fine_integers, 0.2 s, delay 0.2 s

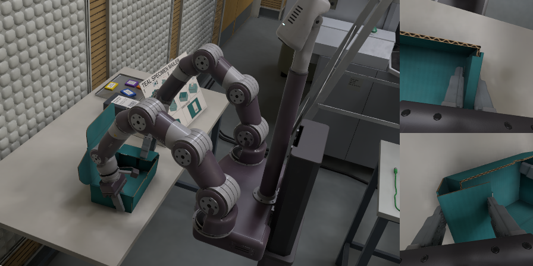R 432 -127 87, 2 46 -89, -6 89 46, 67. L 411 113 20, -32 -3 -95, -7 100 0, 14. Base. Camera -133 1134 1125, 23 -80 -55, -93 -35 11
43188,-12664,8707,-767,30200,7392,6727,41120,11258,1998,1029,-28143,237,1403,0,0,0

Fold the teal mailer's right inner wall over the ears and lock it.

43190,-10378,8036,-1226,30920,6065,5563,40833,11263,1308,935,-27747,275,1279,5,7,6
